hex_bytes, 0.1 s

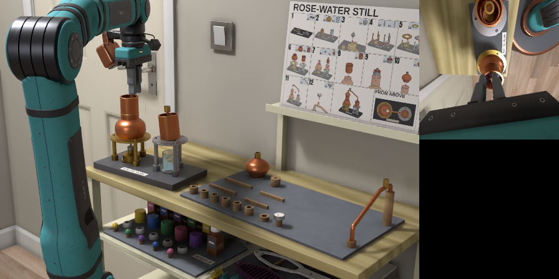R -208 364 1656, 0 100 0, -46 0 -89, 14. Camera 598, 0 29 96, 100 0 0

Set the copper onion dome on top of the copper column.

9117C08387FE83C7FEE08
